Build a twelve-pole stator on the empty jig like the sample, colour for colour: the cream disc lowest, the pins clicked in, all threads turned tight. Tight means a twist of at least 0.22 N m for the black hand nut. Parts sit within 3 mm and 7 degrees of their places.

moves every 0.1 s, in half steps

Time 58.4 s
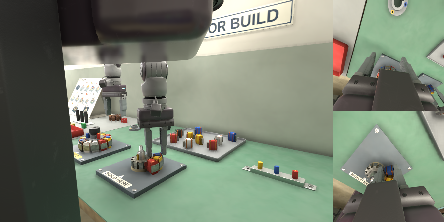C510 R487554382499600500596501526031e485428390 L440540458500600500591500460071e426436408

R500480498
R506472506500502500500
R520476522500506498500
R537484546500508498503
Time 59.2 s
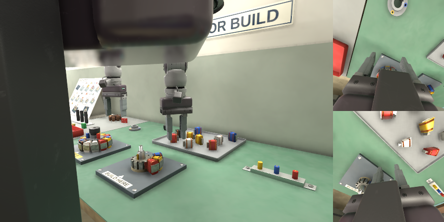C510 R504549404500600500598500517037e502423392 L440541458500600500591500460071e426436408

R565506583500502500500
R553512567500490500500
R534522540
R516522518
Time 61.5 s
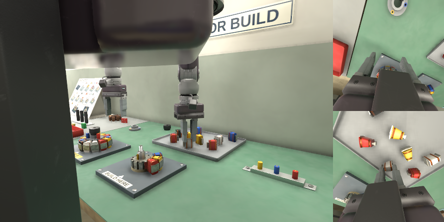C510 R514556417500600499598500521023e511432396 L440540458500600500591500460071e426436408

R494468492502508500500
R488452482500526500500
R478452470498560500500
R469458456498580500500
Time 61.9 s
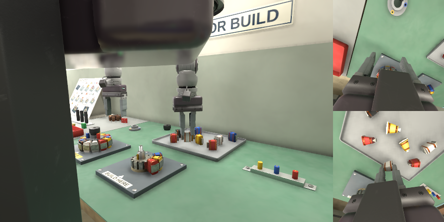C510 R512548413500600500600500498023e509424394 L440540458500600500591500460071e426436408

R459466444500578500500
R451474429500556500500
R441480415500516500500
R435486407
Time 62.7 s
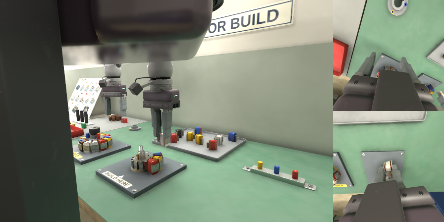C510 R490542383501600500579500439023e489416386 L440540458500600500591500460071e426436408

R463500446500578502500
R463502444498576502500
R463504444500570502500
R465506448500554500500
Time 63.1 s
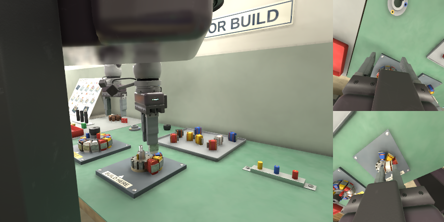C510 R482543372500600500536500407023e478417382 L440540458500600500591500460071e426436408

R472510460
R480510472500504502500
R490506486
hold
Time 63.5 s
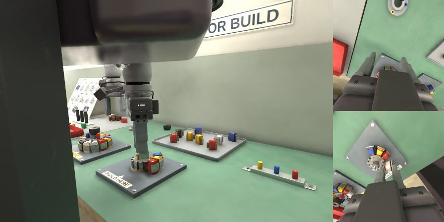C510 R478544366500600500526500403023e470420378 L439540458500600500591500460071e426436408

hold
hold
hold
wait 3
R502500498
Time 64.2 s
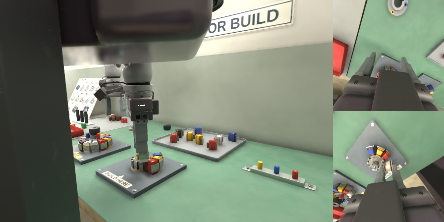C510 R478545366500600500526500403023e470420379 L439540458500600500591500460071e426436408

R502504498
R500508496
R500510496
R500510498
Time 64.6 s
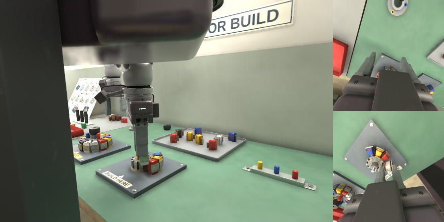C510 R478547366500600500526500403023e470422379 L439540458500600500591500460071e426436408

R500510498
R500510498
R500508500500500500500
R500508500
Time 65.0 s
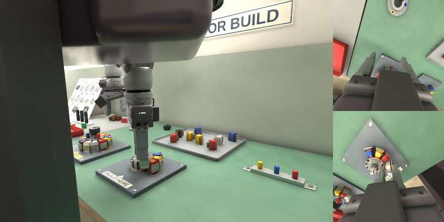C510 R478549366500600500526500403023e469425380 L440540458500600500591500460071e426436408

R500510498
R500510496
R500510498
R500510498
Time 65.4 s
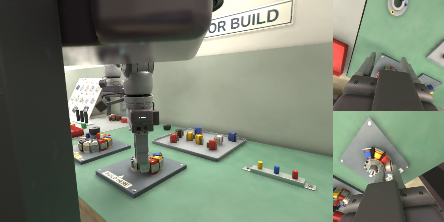C510 R478552366500600500526500403023e469427380 L440540458500600500591500460071e426436408

R500510498
R500510498
R500510498
R502506498
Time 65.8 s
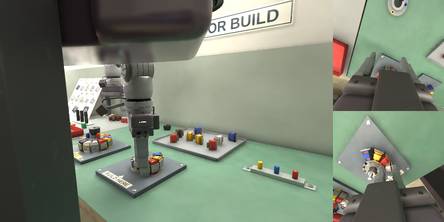C510 R478554366500600500526500403023e469430381 L440540458500600500591500460071e426436408

R502502498
hold
hold
R500498498500500500510
R500498498500500500508
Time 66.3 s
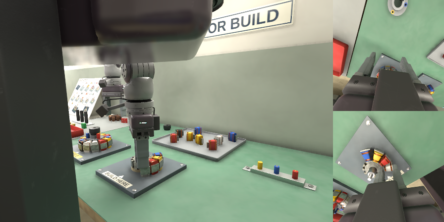C510 R478554366500600500526500403033e469431381 L439540458500600500591500460071e426436408

R500494498
R500474500
R504452504
R520446514500492500500
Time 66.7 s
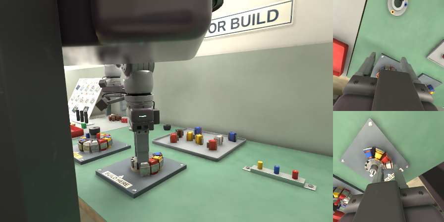C510 R478549366500600500526500403031e470425380 L439540458500600500591500460071e426436408

R536452528500478500500
R554466545500462500500
R565478557500448498500
R571490561500438498500
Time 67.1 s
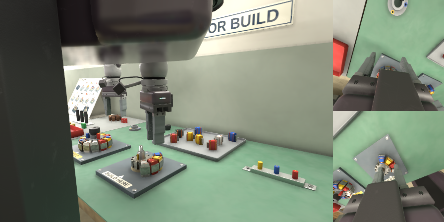C510 R489541375499600500550500413031e487416384 L440540458500600500591500460071e426436408

R573496563500436498503
R577500565502440498500
R581500569502450498500
R585500573500482498500
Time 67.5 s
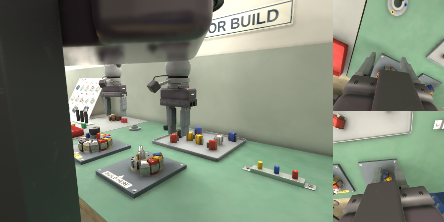C510 R506541389499600500581501442034e505415388 L440540458500600500591500460071e426436408

R585500575500510500503
R573500567502504500500
R563502557502482500500
R559508549502460500500
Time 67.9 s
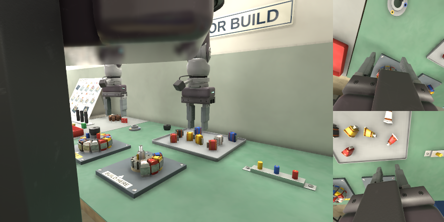C510 R521541403499600500583501444037e518416389 L440540458500600500591500460071e426436408

R557516547500440498500
R552528543500430498500
R542540534502432498500
R528542522502450500500
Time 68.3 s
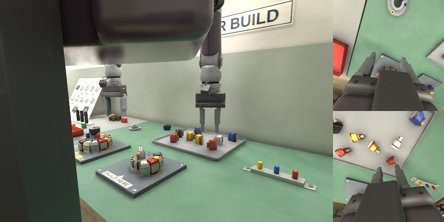C510 R532546412499600499598501481037e525424392 L440540458500600500591500460071e426436408

R514536510502474498500
R504524502502492498500
R500512498
hold
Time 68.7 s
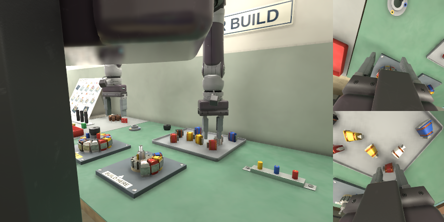C510 R535553414500600500600500499037e526430393 L440540458500600500591500460071e426436408

R498498498500500500500
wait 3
R500500498
R500504498
R498508500
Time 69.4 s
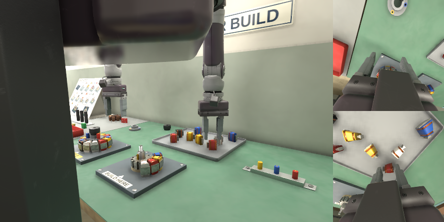C510 R535554414500600500600500499037e526431393 L440540458500600500591500460071e426436408

R498510500
R498508500
hold
hold
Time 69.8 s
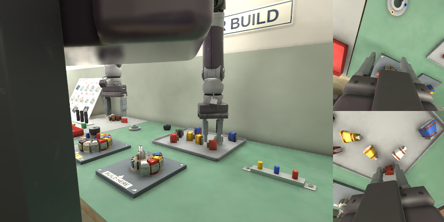C510 R534555414500600500600500499037e526433394 L440540458500600500591500460071e426436408

hold
hold
R500498498500500500477
hold
hold
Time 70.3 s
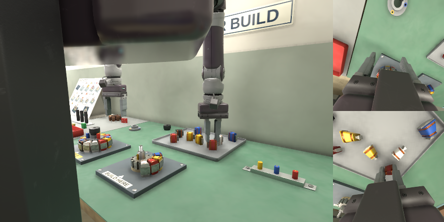C510 R535555414499600500600501499023e527433393 L440540458500600500591500460071e426436408

hold
R498498498
R492484494
R484466490500496500500
R464456480500486500500
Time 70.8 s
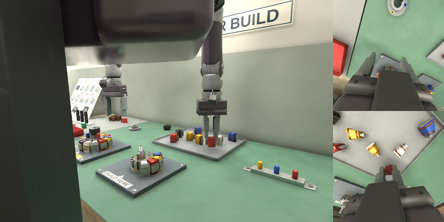C510 R532551413500600500600500501023e525429393 L440540458500600500591500460071e426436408

R440458467500474500500
R419466455500464500500
R405474445500460500500
R393482439498458500500e418478487
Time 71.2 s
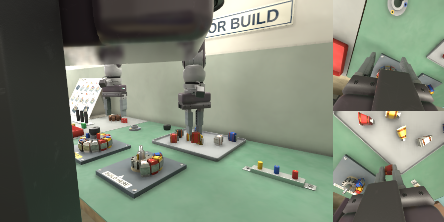C510 R517545405500600501597500523023e514420391 L440540458500600500592500460071e426436408

R385490435498456500500e406486491
R379496433500448500500
R381496433500442500500
R403498443498448502500
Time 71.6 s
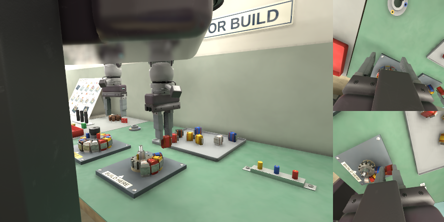C510 R489544390501600500579499561023e492418388 L440540458500600500591500460071e426436408

R432498459498462502500
R466500478500478502500
hold
R500500498
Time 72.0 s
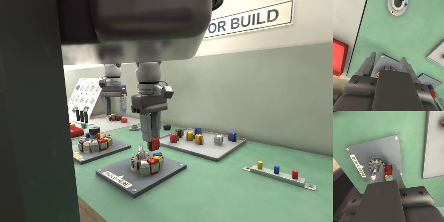C510 R483544386500600500570500571023e483418386 L440540458500600500591500460071e426436408

hold
hold
R498498498
Re500502510
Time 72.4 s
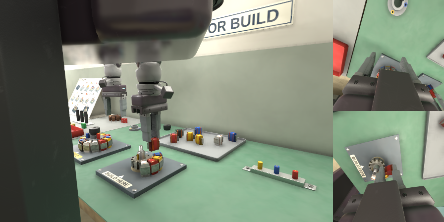C510 R483544386500600500570500571023e483418386 L440540458500600500591500460071e426436408

hold
hold
hold
R500502498
R498506498500498500500
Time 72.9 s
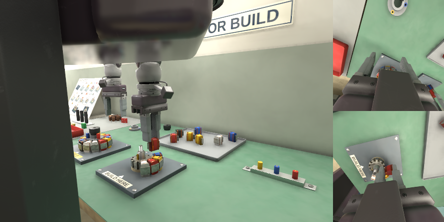C510 R483545386500600500570500571023e482418386 L440540458500600500591500460071e426436408

R498508498
R500510498
R500510498
R500510498
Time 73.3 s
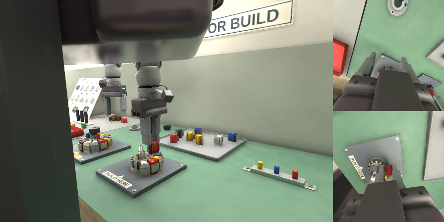C510 R483547386500600500570500572023e482421387 L440540458500600500591500460071e426436408

R500510498
R500510498
R500508498
R500508498
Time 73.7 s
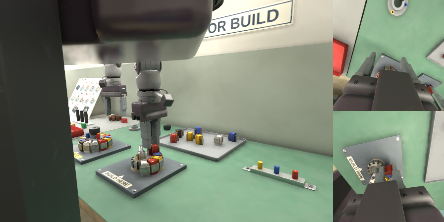C510 R483550386500600500570500572023e482423388 L440540458500600500591500460071e426436408

R500510498
R500510498
R498510500
R498510500
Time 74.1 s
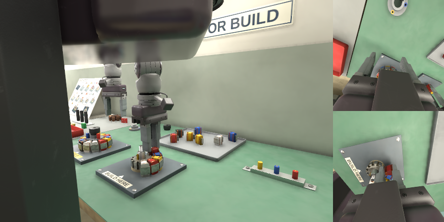C510 R483552386500600500570500572023e481426389 L440540458500600500591500460071e426436408

R500510498
R500506498
R500502498
hold
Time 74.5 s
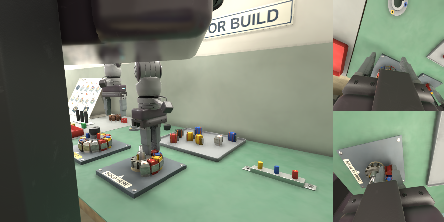C510 R482554386500600500570500572023e481428389 L440540458500600500591500460071e426436408

hold
R500498498500500500510
R500498498500500500508
hold
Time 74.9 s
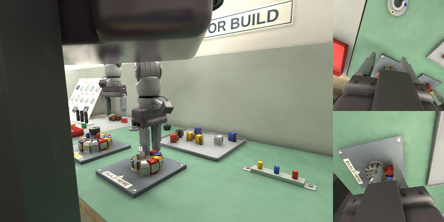C510 R482554386500600500570500572031e481428389 L440540458500600500591500460071e426436408

hold
hold
R500488498
R502474500500502500500
R518470512500506500500
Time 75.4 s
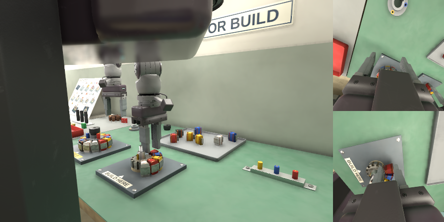C510 R483551386500600500570500571031e482425388 L440540458500600500591500460071e426436408

R540478524500512500500
R564488543500520500500
R583496555500528500503
R595498563500534500500
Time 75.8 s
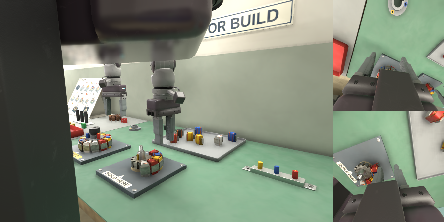C510 R495548395500600500579501561034e496422391 L439540458500600500591500460071e426436408

R597500565500536500500
R593500563500526498500
R585498557500512500500
R581498555502502500503
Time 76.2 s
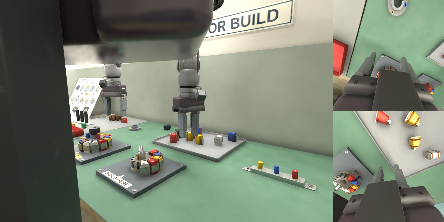C510 R515548408499600499589501545034e513423394 L440540458500600500591500460071e426436408

R587500559502492498500
R597502565500482498500
R593506563500478498500
R579512551502480498500
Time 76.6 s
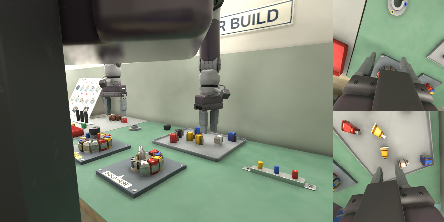C510 R535549421499600499584501554037e525429395 L440540458500600500591500460071e426436408

R552518533
R526522516
R506514504
R500504500
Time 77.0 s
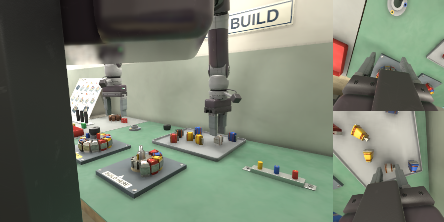C510 R542553426500600500581501558037e529435395 L440540458500600500591500460071e426436408

hold
R498498500500500500500
hold
hold
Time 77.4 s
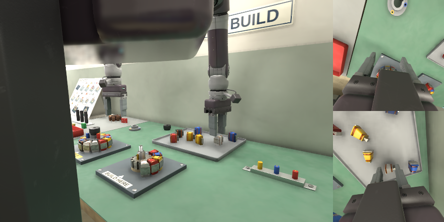C510 R542553426500600500581500558037e529435395 L440540458500600500591500460071e426436408

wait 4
R498496498
hold
hold
hold
R498500498
